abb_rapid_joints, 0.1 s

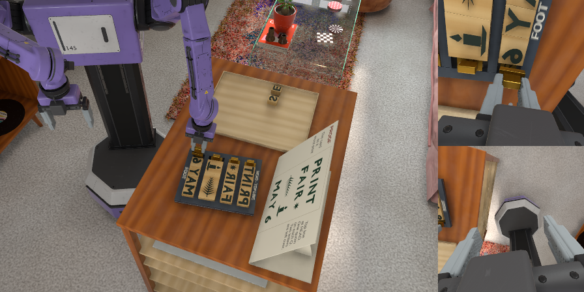R joints 133 10 60 83 107 96 -152, 489 -1 339, 0 0 -100, 0 -100 0, 94. L joints 139 18 -14 118 8 -25 -33, 394 349 70, -3 -10 -99, -27 -96 11, 25. Torso joints 721. Base. Camera 1226 340 1156, -61 6 -79, 8 100 1
T_ROB_R: MoveAbsJ [133.3,9.7,60.3,82.7,106.5,95.9,-151.7], vmax, fine, tool0;
T_ROB_R: g_MoveTo 94.0;
T_ROB_L: MoveAbsJ [139.4,17.9,-13.6,118.4,7.8,-25.3,-32.7], vmax, fine, tool0;
T_ROB_L: g_MoveTo 25.3;
Set_torso [721.2];
Set_base [0.0,0.0,0.0];

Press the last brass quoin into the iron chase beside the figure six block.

T_ROB_R: MoveAbsJ [133.3,9.7,60.3,82.8,106.5,95.8,-151.7], vmax, fine, tool0;
T_ROB_L: MoveAbsJ [137.3,18.6,-13.2,117.3,7.6,-23.8,-33.0], vmax, fine, tool0;
T_ROB_L: g_MoveTo 0.3;
Set_base [0.0,-0.2,0.0];
